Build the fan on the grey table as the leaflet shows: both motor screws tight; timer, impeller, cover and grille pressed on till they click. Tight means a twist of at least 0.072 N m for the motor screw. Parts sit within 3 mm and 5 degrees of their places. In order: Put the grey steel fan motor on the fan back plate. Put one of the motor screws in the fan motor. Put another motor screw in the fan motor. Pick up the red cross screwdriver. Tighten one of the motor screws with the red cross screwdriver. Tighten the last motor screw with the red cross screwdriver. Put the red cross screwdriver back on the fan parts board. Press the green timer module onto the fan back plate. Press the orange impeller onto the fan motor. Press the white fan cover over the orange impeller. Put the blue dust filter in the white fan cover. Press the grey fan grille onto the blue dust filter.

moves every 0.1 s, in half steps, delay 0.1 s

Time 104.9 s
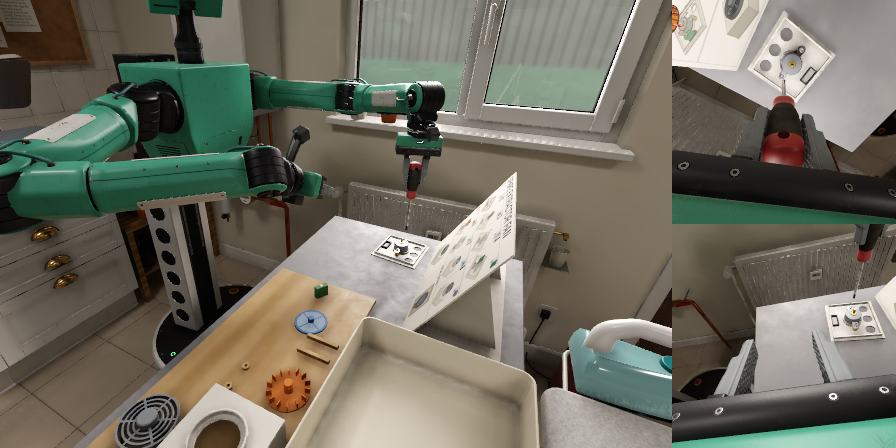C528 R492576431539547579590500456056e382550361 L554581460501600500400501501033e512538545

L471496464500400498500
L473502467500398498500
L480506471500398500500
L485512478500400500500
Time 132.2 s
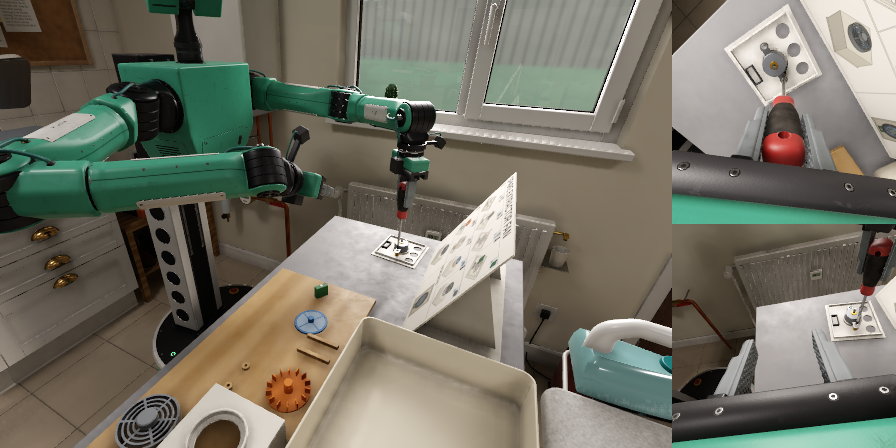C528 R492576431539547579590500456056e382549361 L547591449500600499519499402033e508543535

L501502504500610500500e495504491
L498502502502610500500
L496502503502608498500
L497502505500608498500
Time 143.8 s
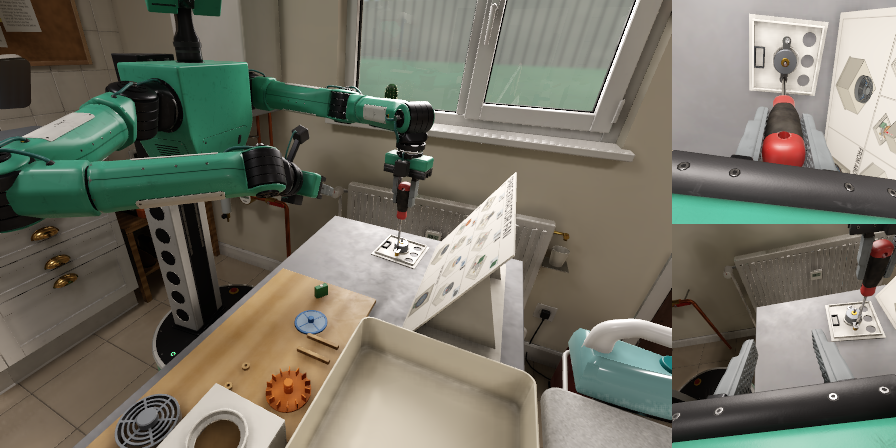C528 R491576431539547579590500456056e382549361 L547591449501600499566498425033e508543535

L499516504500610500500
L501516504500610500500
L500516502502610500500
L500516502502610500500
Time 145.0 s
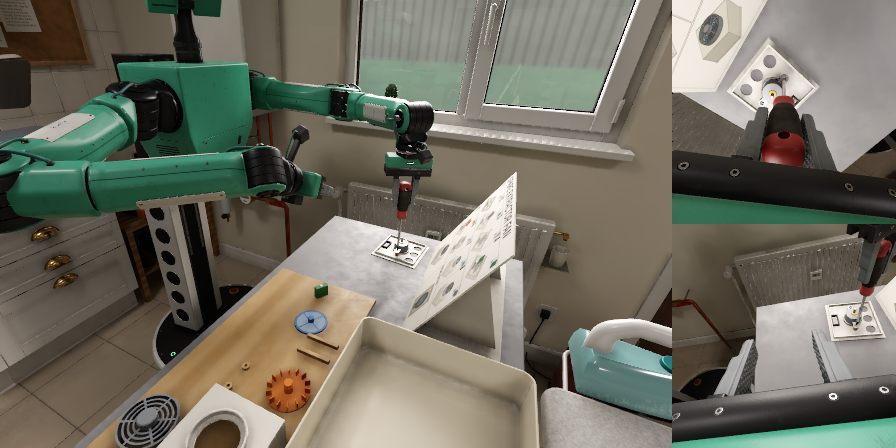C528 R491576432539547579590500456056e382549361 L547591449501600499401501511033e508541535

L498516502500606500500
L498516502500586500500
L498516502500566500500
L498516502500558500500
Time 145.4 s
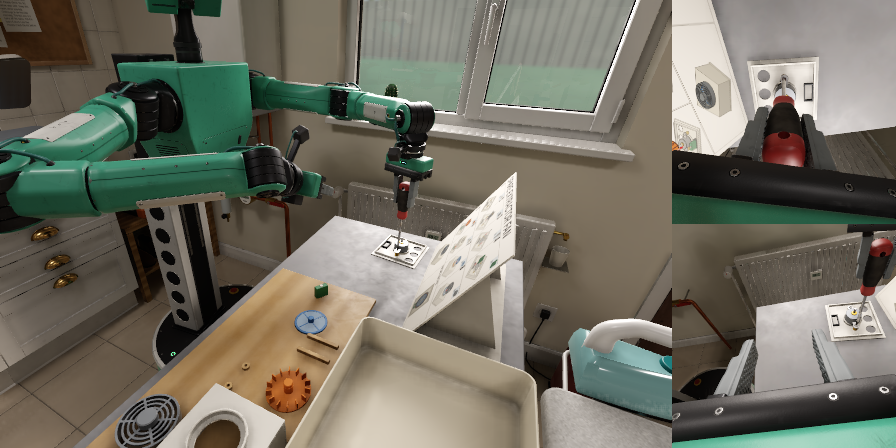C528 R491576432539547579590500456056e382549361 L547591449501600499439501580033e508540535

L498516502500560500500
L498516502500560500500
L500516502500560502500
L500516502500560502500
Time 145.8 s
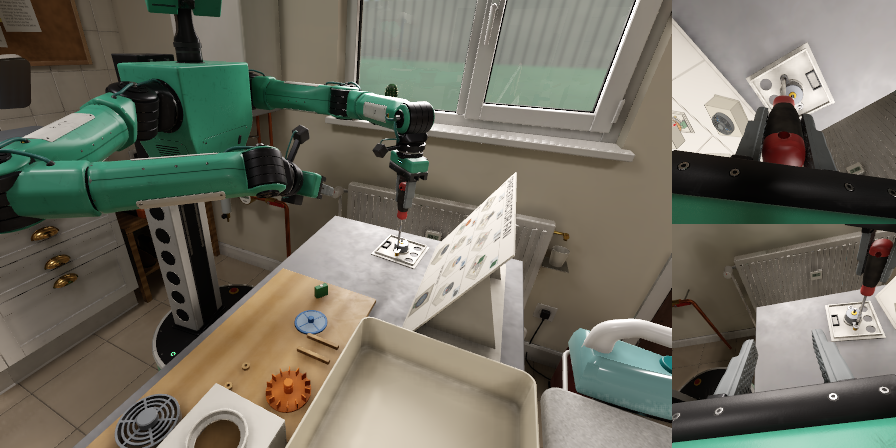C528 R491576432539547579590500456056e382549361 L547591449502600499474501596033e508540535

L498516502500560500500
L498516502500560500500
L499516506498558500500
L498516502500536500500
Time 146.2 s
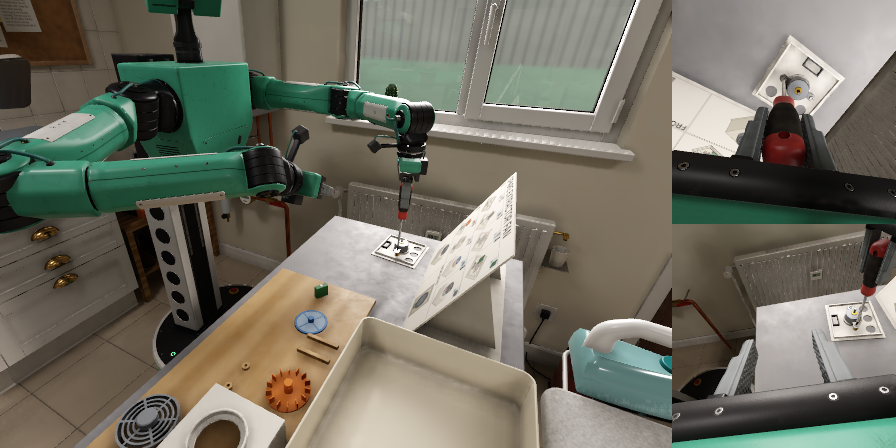C528 R491576431539547579590500456056e382549361 L547591449501600499523500597033e509540536

L499516504500514500500
hold
hold
L501510504500488502500
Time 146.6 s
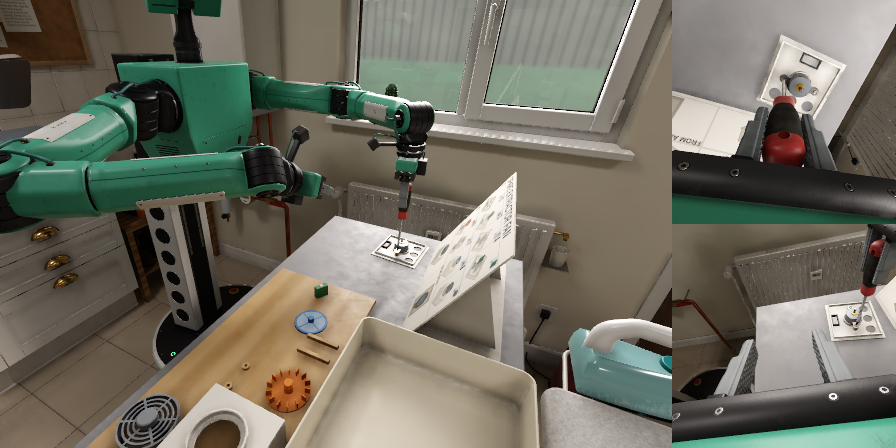C528 R491576431539547579590500456056e382549361 L547591449501600499533501594033e509540536

L501502504500476502500
L496490501502482500500
L494474501502492498500
L494452503500490498500
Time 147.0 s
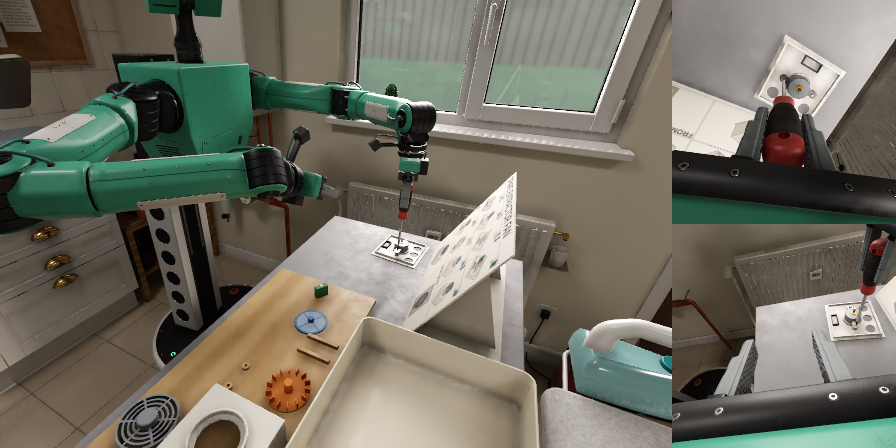C528 R492576431539547579590500456056e382549361 L547590449501600500521500598033e508538535

L495438505498482500500
L487428506494470503500
L477426507489460506500
L459448510482456513500
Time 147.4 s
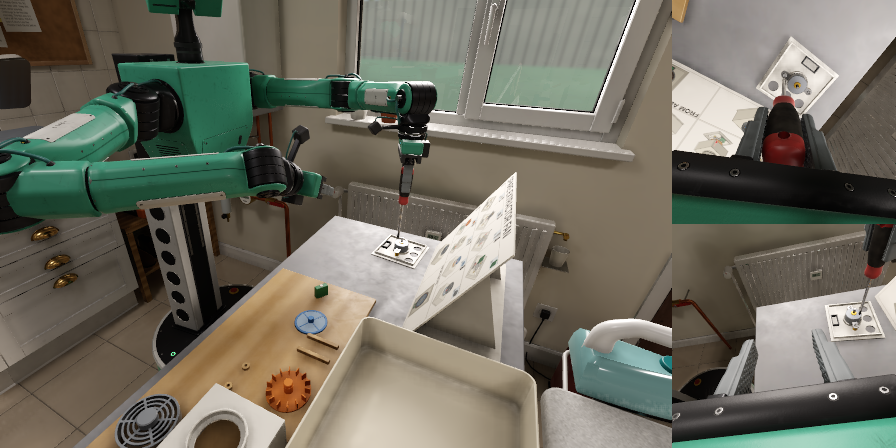C528 R492576431539547579590500456056e382549361 L546578449501600498507502600033e509533537

L445474510476458518500e524528565
L433492514473458520500
L431502512473458522500
L432506508475460526500
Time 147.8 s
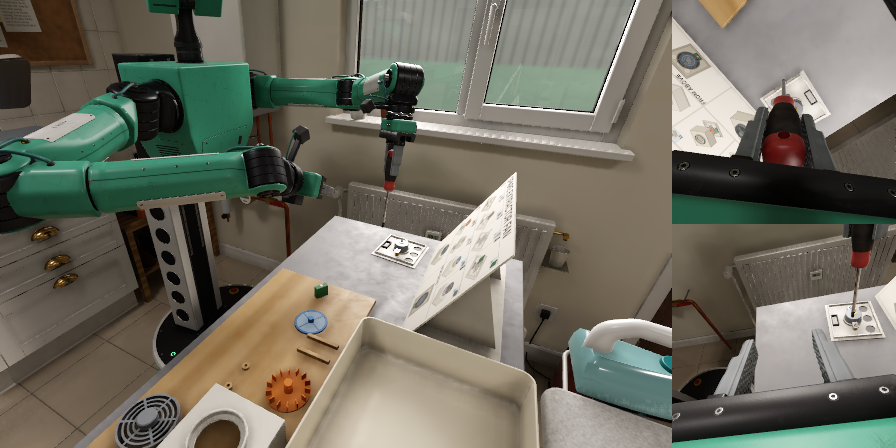C528 R492576431539547579590500456056e382549361 L533571451492597476468520593033e516539555

L432510508476462530500
L432514504478462531500
L434516503479464533500
L434518505479464535500
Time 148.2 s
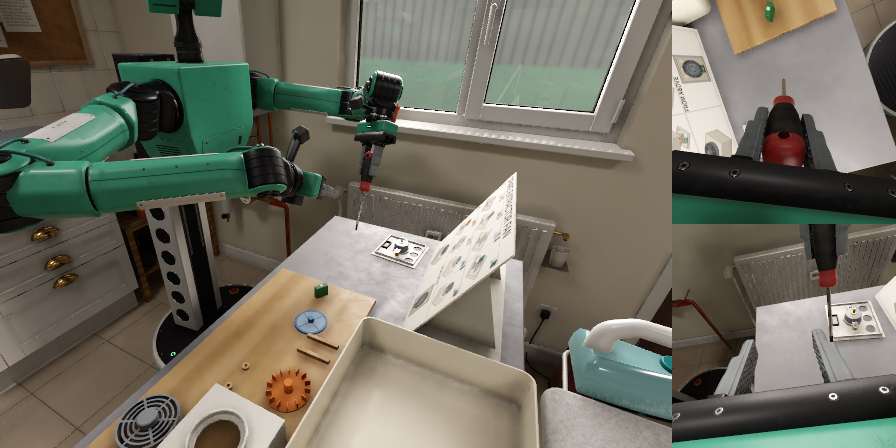C528 R492576431539547579590500456056e382549361 L520573452482589458441524577033e517548565

R501500504500500500497 L436518503481466537500
R504506516 L445518500487468538500
R510512525500500500497 L454516501491468536500
R512512527 L468512501494476529500
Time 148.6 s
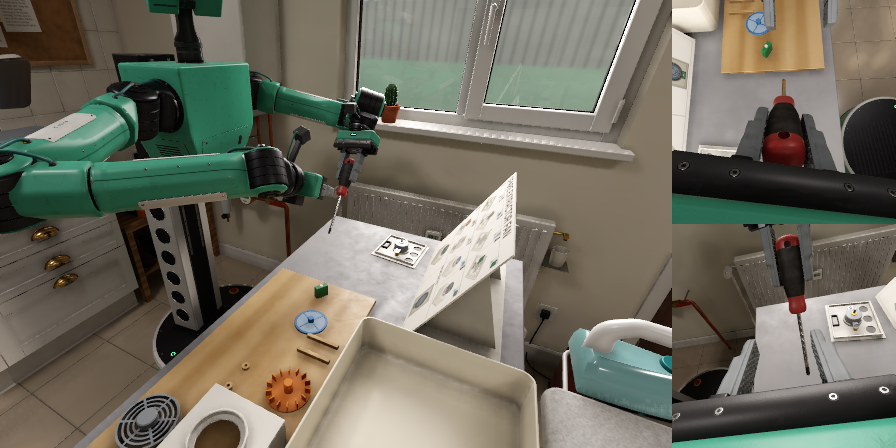C528 R492577433539547579590500456053e382550361 L507577452473576441418513555033e516561574

R508510525 L478506503497484519500
R502506516 L486500502499492508500
R499500508
hold
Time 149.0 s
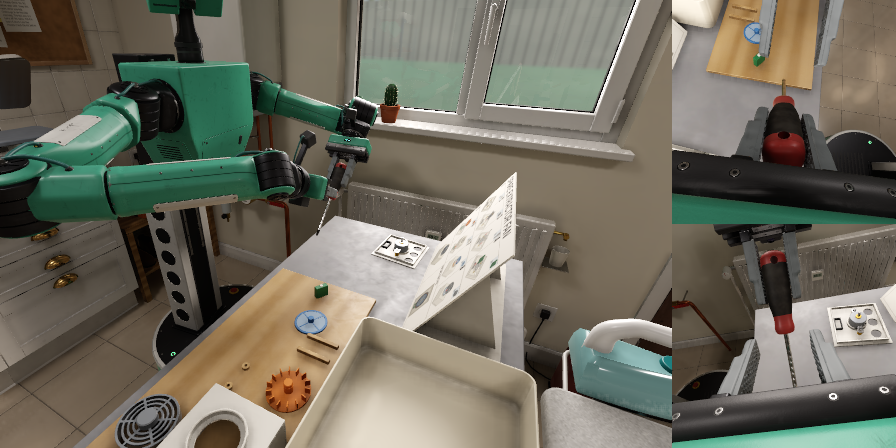C528 R494579437539547579590500456052e386551362 L502579452470570435410501543033e515566577

hold
hold
hold
R498498502 L500498502
hold
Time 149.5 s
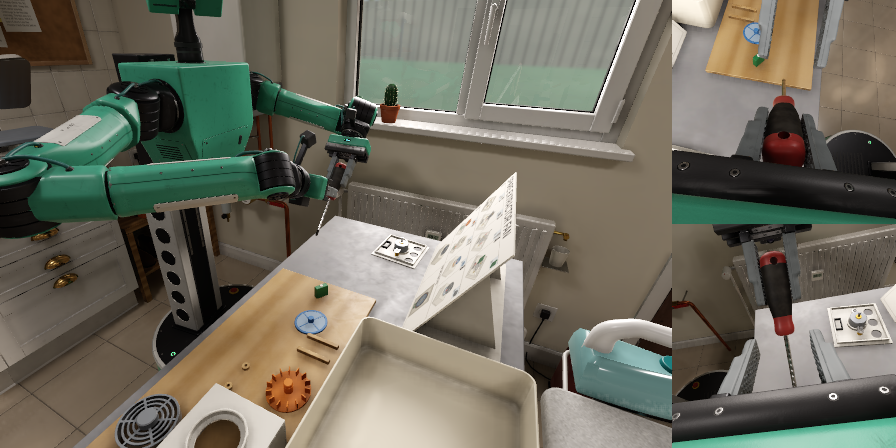C528 R494579437539547579590500456052e386551362 L502579451470570436410501543033e515566577

hold
hold
R504502512
R507508521
R513516533
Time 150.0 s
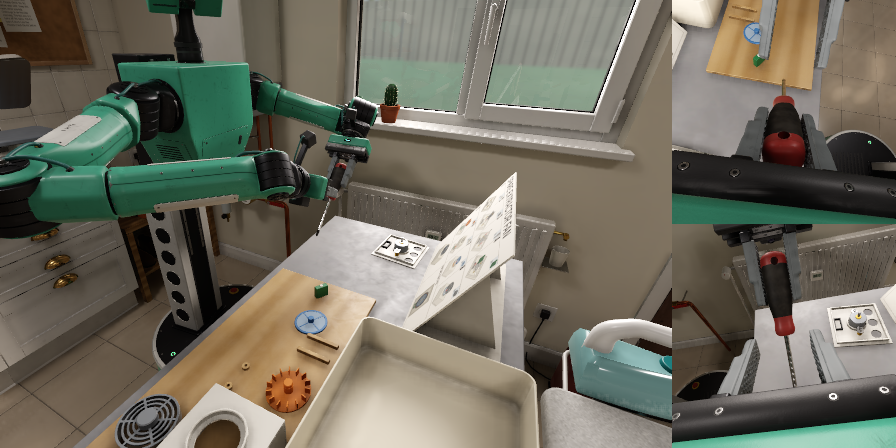C528 R495580438539547579590500456052e388552362 L502579451470570436410501543033e515566577

R518522542
R518522542
R515518536
R510512527e525502505
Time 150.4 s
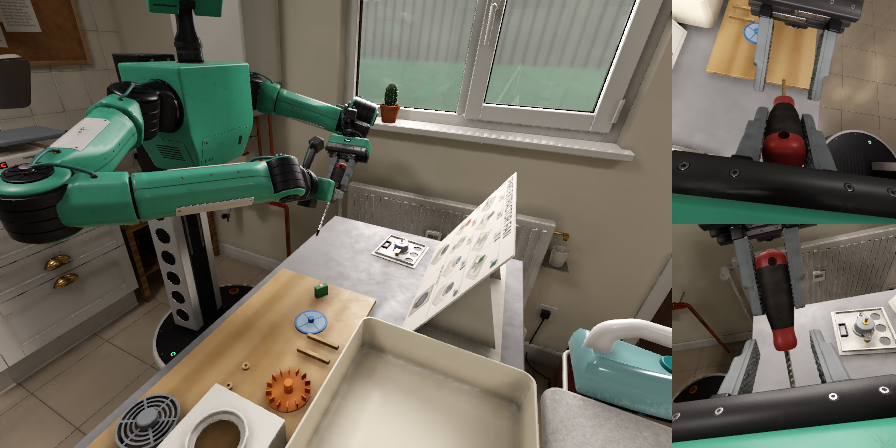C528 R499585446539547579590500456052e395555363 L502579451470570436410501543033e515566577

R505508520
hold
hold
hold
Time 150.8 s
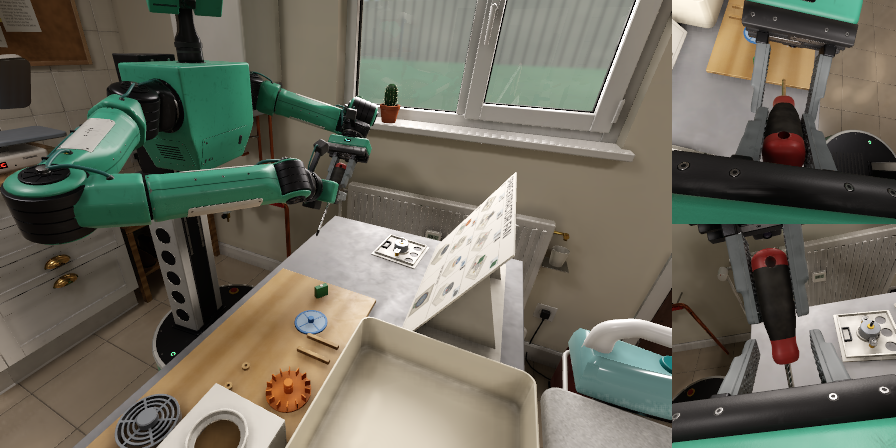C528 R500587449539547579590500456052e397555364 L502579451470570436410501543033e515566577

R499498504500500500460
R499498504500500500460
R498498502500500500460
R498498502500500500473
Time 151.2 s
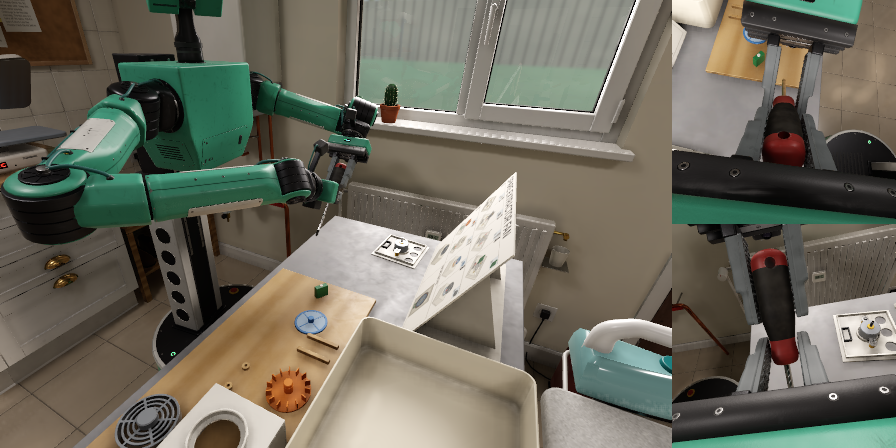C528 R500587449539547579590500456027e397555364 L502579451470570436410501544033e515566577

L501498504
hold
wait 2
L500498502500500500523
hold
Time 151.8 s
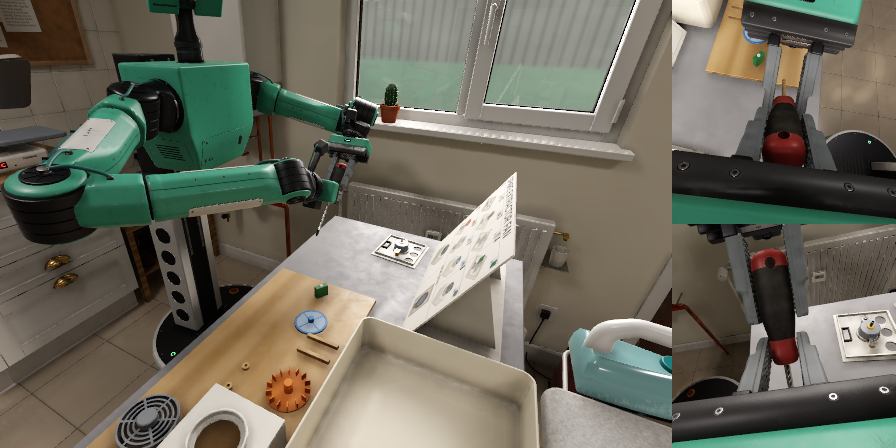C528 R501587449539547579590500456026e397555364 L502580451469570436410501544045e514566577

hold
hold
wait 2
L502488512
L507476523
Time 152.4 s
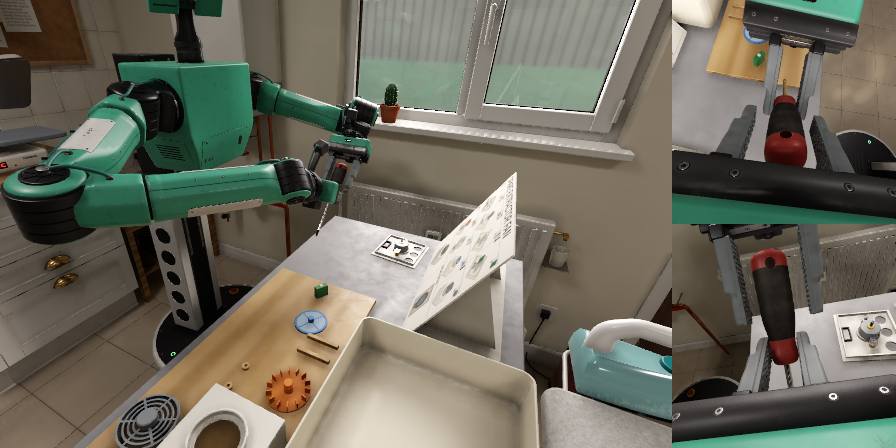C528 R500587449539547579590500456026e397555364 L502579452469570436410501544056e514566577

L514462538
R498496502 L521448549
R493496493498500500500 L526438557
R483494480496500503500 L533432558504498499500
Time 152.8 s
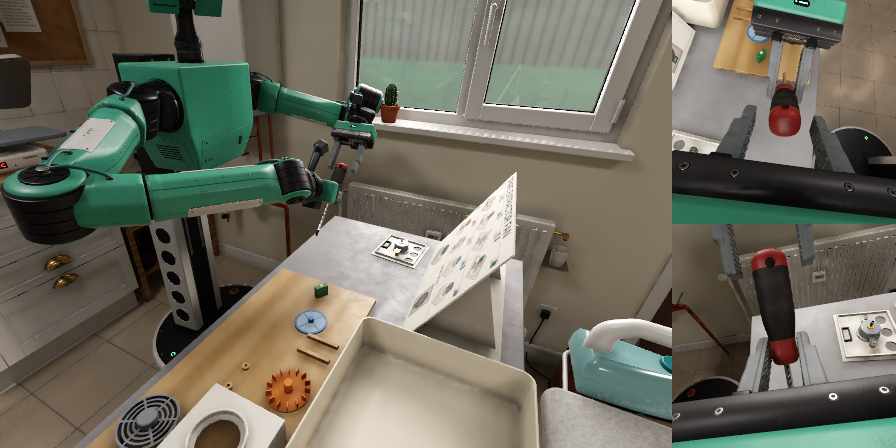C528 R500587448539547579590500456026e396554364 L508568462470570435410501543056e516561585

R470494462492500503500 L542430551510494497500
R460494443489500506500 L550430539514490496500
R451496424485500508500 L557432532518486495500
R445500415481500509500 L563432527521484493500
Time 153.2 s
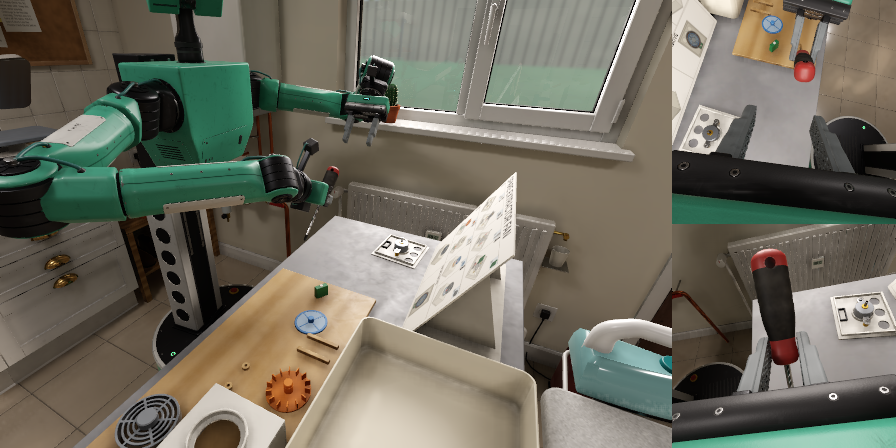C528 R493586438537554576590500456026e389552362 L517555470475576440408500538056e517552589

R441502412477500509500 L565432527521484493500
R441504410477500511500 L563432527521484495500
R441502410477500511500 L563432529521484493500
R441502412477498511500 L561434528521484493500
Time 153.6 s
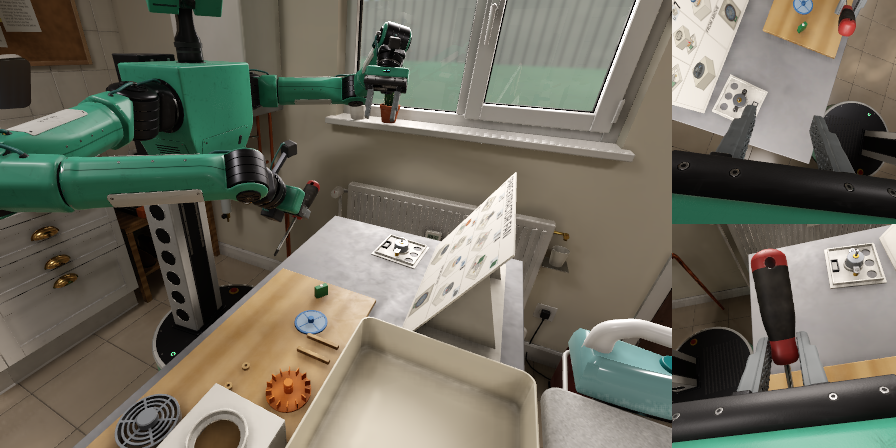C528 R479587415532570564589500455026e370545361 L534538476487587452403499525056e518532584

R441504410475498512500 L552442525517486493500
R443504409475500512500 L543452520513488494500
R441506410477500511500 L531468516512492496500
R441510410477500511500 L518480512508494497500
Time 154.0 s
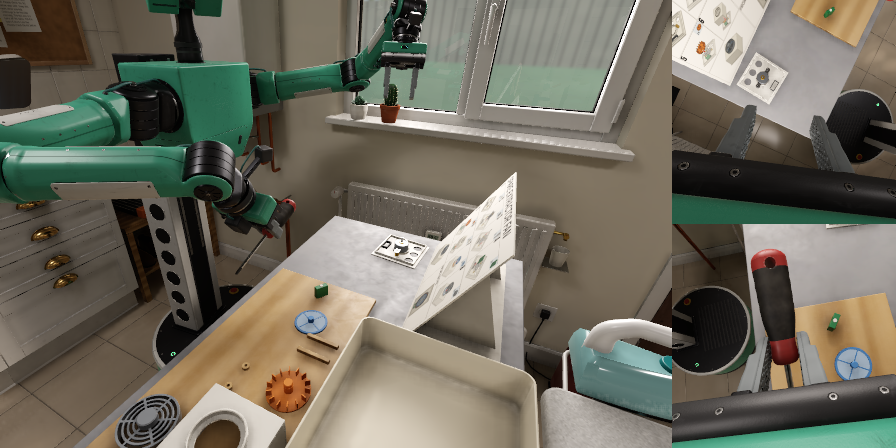C528 R467588397526581553590500456026e361542362 L543528480493592461401499516056e517522580

R443524411477500511500 L507490507
R445538415477500511500
R453556424481500509500 L501498504
R461570437483500507500
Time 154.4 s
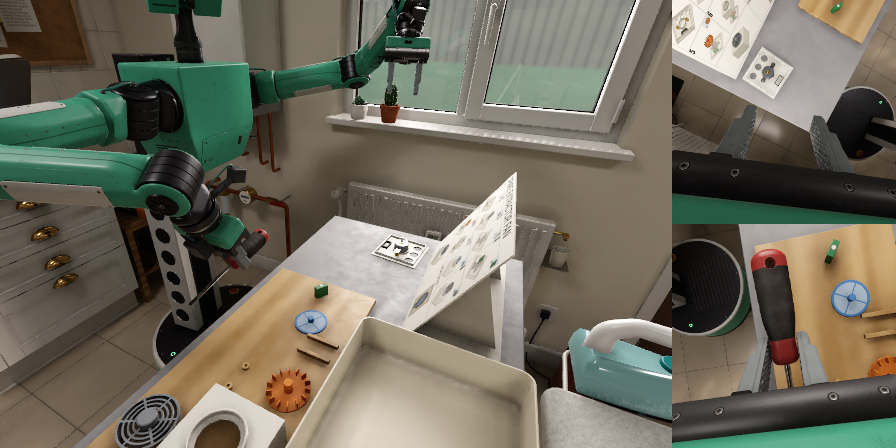C528 R454595378519590539590500455026e352540364 L545527481495593463401500514056e517519579

R469584452487500506500
R477592467491500505500
R486594484
R493586495496502501500
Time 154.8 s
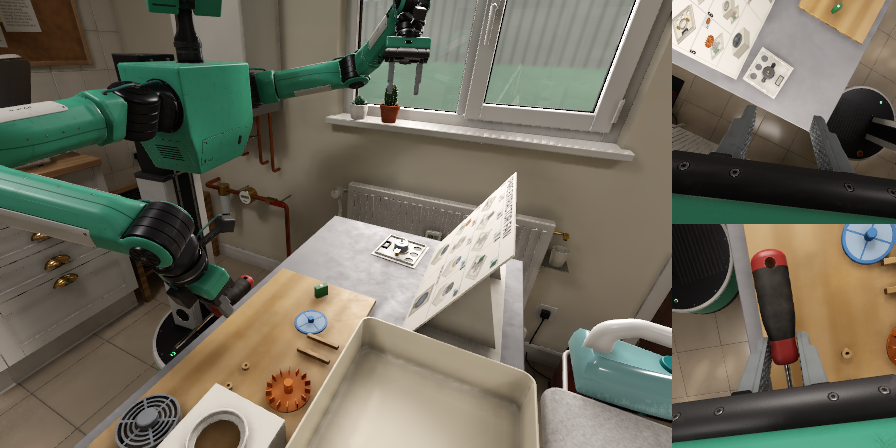C528 R448617367515594532590501456026e351541364 L545527481495593463401500515056e517519579

R498560500
R498532500
R498516502
R499508504
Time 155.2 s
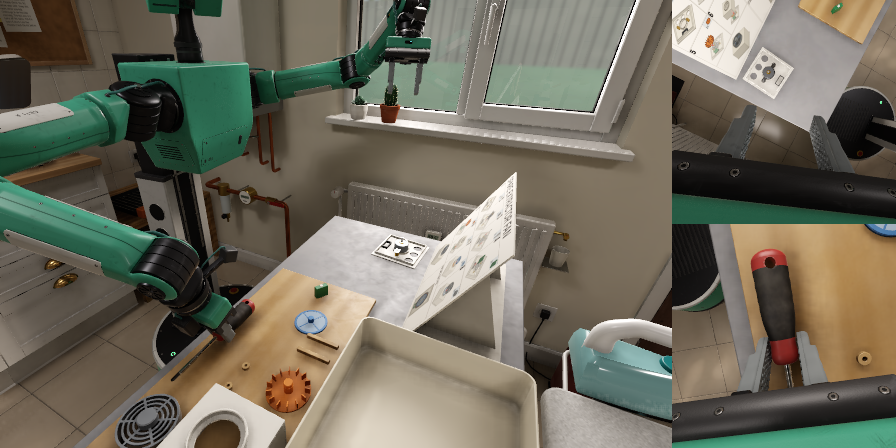C528 R448627367515594531589500455026e353542364 L545527481495593463401500515056e517519579

R498502502
hold
hold
hold
R500498502500500500524
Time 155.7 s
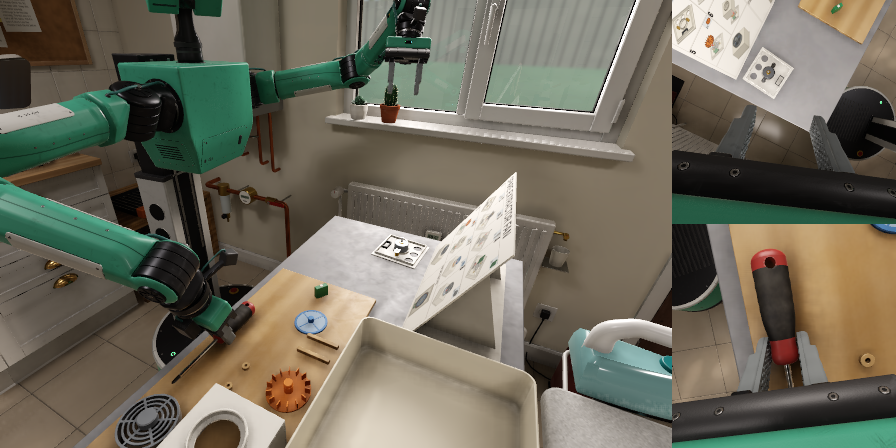C528 R448628367515594531589500455026e354543364 L545527481495593463401500515056e517519579

hold
hold
hold
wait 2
R498482502
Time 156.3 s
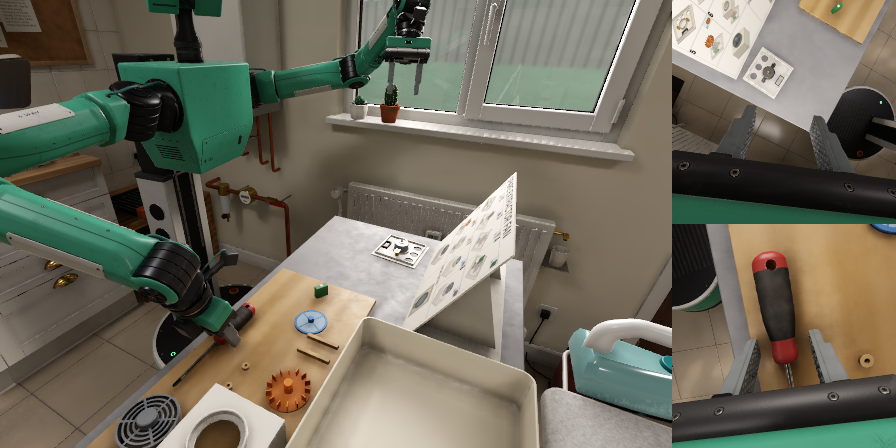C528 R448628367515594531589500455050e354543364 L545527481495593463401500515056e517519579

R499462504
R501434506500504500500
R505420509500508500500
R514440514500520500500
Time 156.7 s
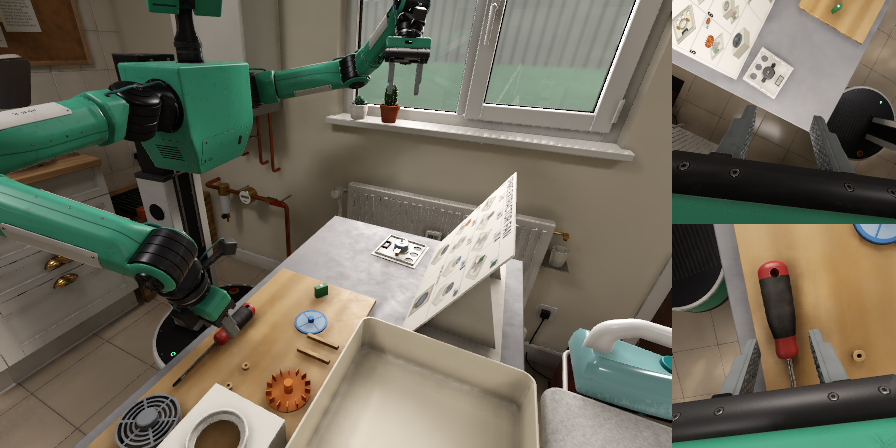C528 R448620367515594531589500454050e352541364 L545527481495593463401500515056e517519579

R523470519500532500500
R527488520502536500500
R527496520502536500500
R525498523500536500500
